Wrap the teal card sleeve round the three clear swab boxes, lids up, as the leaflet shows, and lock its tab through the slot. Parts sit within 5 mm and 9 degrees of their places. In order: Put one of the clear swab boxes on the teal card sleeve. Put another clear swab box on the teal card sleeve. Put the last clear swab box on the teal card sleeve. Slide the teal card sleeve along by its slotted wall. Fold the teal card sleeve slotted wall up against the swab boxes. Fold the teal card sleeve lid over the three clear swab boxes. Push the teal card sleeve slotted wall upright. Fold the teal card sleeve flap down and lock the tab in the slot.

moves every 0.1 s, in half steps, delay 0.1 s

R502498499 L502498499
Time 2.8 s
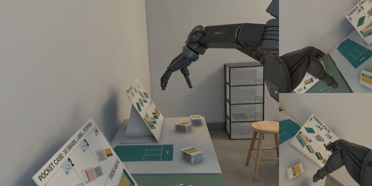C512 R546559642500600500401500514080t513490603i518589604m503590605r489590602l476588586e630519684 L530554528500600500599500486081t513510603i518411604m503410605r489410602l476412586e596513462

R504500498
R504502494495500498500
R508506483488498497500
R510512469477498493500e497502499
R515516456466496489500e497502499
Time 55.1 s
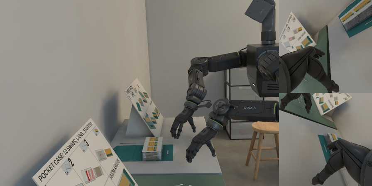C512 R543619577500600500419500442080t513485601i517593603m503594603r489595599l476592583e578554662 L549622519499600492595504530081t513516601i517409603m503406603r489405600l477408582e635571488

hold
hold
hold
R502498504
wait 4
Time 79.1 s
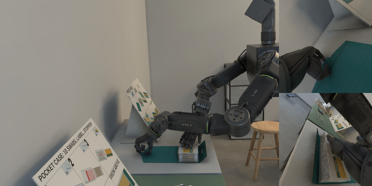C512 R552631565491599487447484417025t547587562i522622580m508628586r485622582l466603571e588584662 L494636564494600497588504453002t515468588i514442593m505463557r492466551l482467546e585591524

L504498498497500495500t499508503i500504499m501500500r500500499l501500500
R500512504m495478518 L502490499497500495500t499508503i500505499m500500505r500500504l500501504
R500510504 L493476504i500506498l500501504
R499510503m494479517 L479462508i501507497m500500504
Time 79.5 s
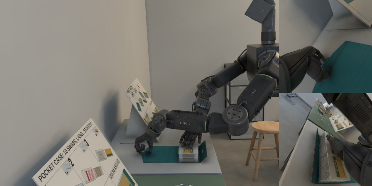C512 R552631565491599487447484416025t547587562i522622580m508628587r485622582l466603571e587584663 L494634564497600496588501453009t514474590i514442593m505464560r492467554l482467549e584590525

R499510503m494479517 L471458514502498504500i501507497m500500502l500500501
R499508503m493479516 L471460522504496509500r500500501l500500501
Rm493480516 L468462530511492517500i500500501
Rm492481515 L461458538515488521500i499498501
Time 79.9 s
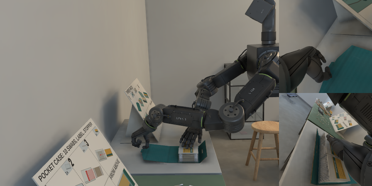C512 R552631565492599487447485416024t547587562i522622580m506627588r485622582l466603571e587584662 L489628567493600498589505455007t514475591i515448591m505464562r492467555l482467550e581588528

L456454542518486527500i500498501
L454454543519484529500
Rm493482514 L462460539517486525500
L469468531514490520500
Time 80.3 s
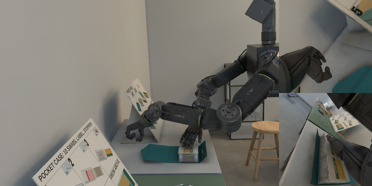C512 R552631565492599487448485416024t547587562i522622580m505627588r485622582l466603571e587583662 L482620574479597507590523464007t514475591i515447592m505464562r492467555l482467550e579589532

Rm492483513 L481480521509494513500
hold
Rm492484512 L497496504
L499498503
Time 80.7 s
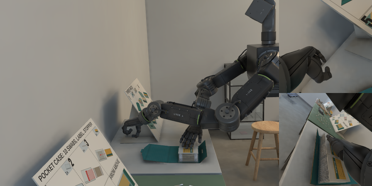C512 R552631565492599487448485416024t547587562i522622580m504627588r485622582l466603571e587583662 L479618577473596510590529467007t514475591i515447592m505464562r492467555l482467550e579590534

Rm492485512
Rm493485512
Rm493486511
Rm493486511
Rm493487511
Rm494486512
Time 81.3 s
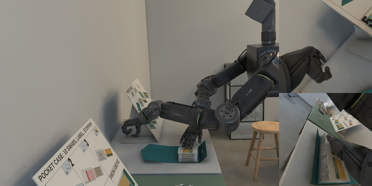C512 R552631565492599488448485416025t547587562i522622580m502627587r485622582l466603571e587583662 L479618577473596510590529467007t514475591i515447592m505464562r492467555l482467550e579590534

hold
Rm496487512
Rm497486512
Rm497486512
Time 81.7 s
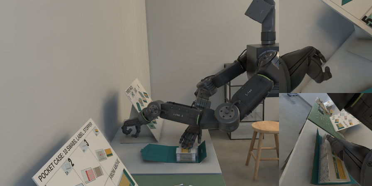C512 R552631565492599488447486416025t547587562i522622580m498628586r485622582l466603571e587583662 L479618577473596510590529467007t514475591i515447592m505464562r492467555l482467550e579590534

Rm500487512
Rm501487512 L502500499
Rm502487512 L509504491496502493500
Rm503487512 L517510480491506487500
